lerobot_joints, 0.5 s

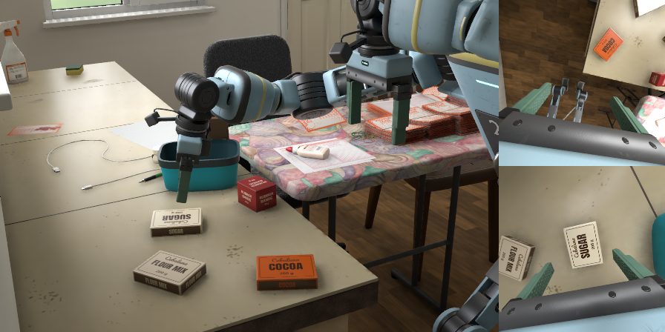R joints 92 42 -43 72 53 -95 35, 653 -413 812, 21 -6 -98, -34 -94 -1, 110. L joints 142 7 -85 93 110 -97 88, 431 -40 1015, 0 0 -100, 0 -100 0, 110. Torso joints 328. Camera 985 720 1326, -37 -85 -38, -91 41 -4
{"right_j1.pos": 92.3, "right_j2.pos": 42.0, "right_j3.pos": -43.3, "right_j4.pos": 71.6, "right_j5.pos": 53.3, "right_j6.pos": -94.7, "right_j7.pos": 34.8, "right_grip.pos": 100, "left_j1.pos": 142.3, "left_j2.pos": 7.0, "left_j3.pos": -84.6, "left_j4.pos": 92.6, "left_j5.pos": 110.3, "left_j6.pos": -96.6, "left_j7.pos": 87.8, "left_grip.pos": 100, "t1.pos": 328.5}

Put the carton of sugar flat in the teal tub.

{"right_j1.pos": 92.4, "right_j2.pos": 38.8, "right_j3.pos": -44.2, "right_j4.pos": 64.8, "right_j5.pos": 51.2, "right_j6.pos": -90.3, "right_j7.pos": 32.2, "right_grip.pos": 100, "left_j1.pos": 142.3, "left_j2.pos": 7.0, "left_j3.pos": -84.6, "left_j4.pos": 92.5, "left_j5.pos": 110.3, "left_j6.pos": -96.6, "left_j7.pos": 87.8, "left_grip.pos": 100, "t1.pos": 328.5}
